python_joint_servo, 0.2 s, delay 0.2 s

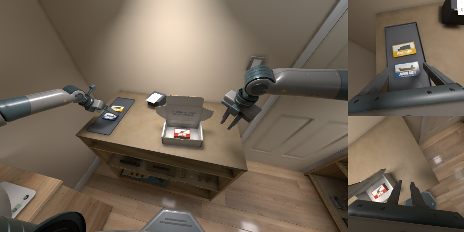R joints 105 48 -101 127 -93 81 -56, 532 -210 189, 19 1 -98, -70 -70 -14, 30. L joints 85 69 -100 90 -100 49 -162, 684 529 58, 45 -6 -89, -13 -99 0, 119. Torso joints 746. Base. Camera 137 9 614, 71 7 -71, 10 -100 0
right.servo_j([1.827, 0.830, -1.764, 2.209, -1.627, 1.419, -0.973])
right.gripper.move(0.030)
left.servo_j([1.478, 1.212, -1.747, 1.571, -1.748, 0.850, -2.835])
left.gripper.move(0.119)
torso.move(0.746)
base.move(0.000, 0.000, 0.000)

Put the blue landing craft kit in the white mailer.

left.servo_j([1.417, 1.198, -1.757, 1.554, -1.783, 0.779, -2.814])
